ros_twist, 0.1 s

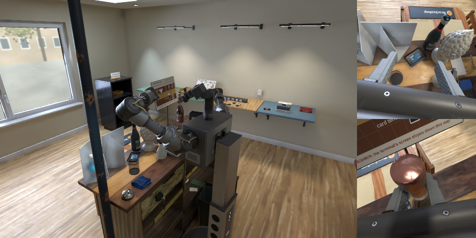R 752 -575 315, 79 -11 -60, -13 -99 0, 32. L 507 231 460, 70 -14 -70, -18 -98 0, 70. Base. Camera -595 1109 1001, 58 -72 -38, -78 -63 0

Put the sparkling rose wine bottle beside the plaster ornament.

right_twist: {linear: {x: 0.044, y: 0.226, z: 0.009}, angular: {x: 0.05, y: 0.04, z: 0.73}}
right_gripper: {position: 0.000}
left_twist: {linear: {x: 0.000, y: 0.000, z: 0.000}, angular: {x: 0.00, y: 0.00, z: 0.00}}
left_gripper: {position: 0.070}
cmd_vel: {linear: {x: 0.000, y: 0.000}, angular: {z: 0.00}}
